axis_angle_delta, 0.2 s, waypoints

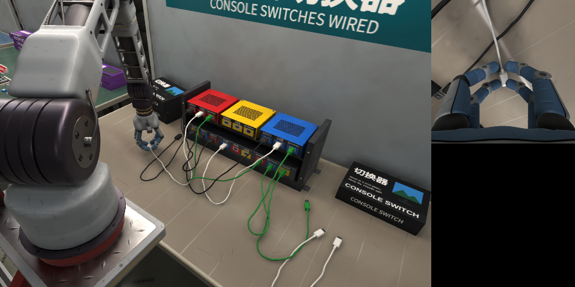R 620 320 831, 0 0 -100, -85 53 0, 9, tips 18 -14 144, 18 11 143, -18 12 143, -18 -11 143. Base. Camera 66 -386 1481, 66 46 -59, 58 -81 2

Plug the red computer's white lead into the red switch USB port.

position: 0.0 0.0 -1.0; rotation: 0.00 0.00 1.00 2.4; gripper: 2.6; thumb: 0.0 -0.7 0.2; index: 0.0 1.0 0.4; middle: 0.0 0.9 0.3; ring: 0.0 -0.9 0.3
